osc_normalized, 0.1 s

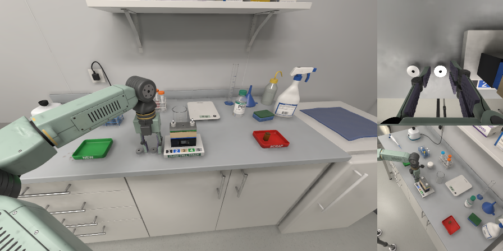R 676 -61 24, 0 0 -100, -31 -95 0, 41. Base. Camera 238 -34 421, 76 -32 -57, -39 -92 0

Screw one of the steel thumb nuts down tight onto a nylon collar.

[0.000, 0.000, 0.000, 0.000, 0.000, 0.000, 0.31, 0.000, 0.000, 0.000]
